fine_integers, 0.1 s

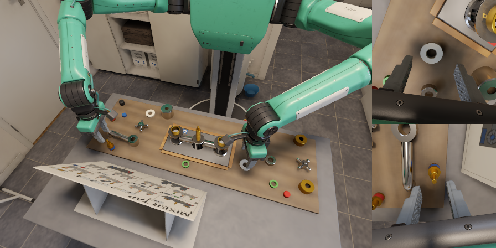R 691 -334 112, 0 -1 -100, 98 18 0, 37. L 617 182 79, -1 0 -100, -94 -35 1, 62. Base. Camera 993 107 730, -56 -21 -80, -30 95 -4
69054,-33402,11167,20045,24123,-103,3683,61681,18169,7945,25716,-17923,-62,6191,0,0,0

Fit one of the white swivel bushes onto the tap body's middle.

69027,-33432,11170,20048,24125,-96,3683,61784,18615,6056,25831,-17903,3,6191,0,1,2
